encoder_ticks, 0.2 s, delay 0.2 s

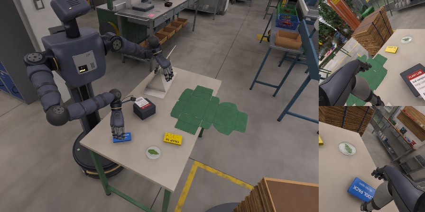R joints 73 13 -101 107 41 -105 129, 458 -22 872, 0 0 -100, 84 -55 0, 86, tips 15 -4 124, 21 97 125, 4 97 125, -12 98 122, -28 99 105. L joints 1 59 27 137 63 -99 28, 393 366 1064, 0 0 -100, -100 0 0, 96, tips 15 12 123, 21 -106 124, 4 -106 125, -13 -107 122, -28 -104 102. Torso joints 723. Base. Camera 1086 -374 1721, -51 54 -68, 70 71 4
2877,2201,893,3265,2511,858,3513,86,15,-4,124,21,97,125,4,97,125,-12,98,122,-28,99,105,2057,2715,2350,3610,2765,920,2371,96,15,12,123,21,-106,124,4,-106,125,-13,-107,122,-28,-104,102,723,0,0,2048

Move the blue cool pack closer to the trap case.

2850,2196,877,3240,2486,877,3516,86,15,-4,124,21,97,125,4,97,125,-12,98,122,-28,98,106,2057,2715,2350,3610,2765,920,2371,96,15,12,123,21,-106,124,4,-106,125,-13,-107,122,-28,-104,102,723,0,0,2048
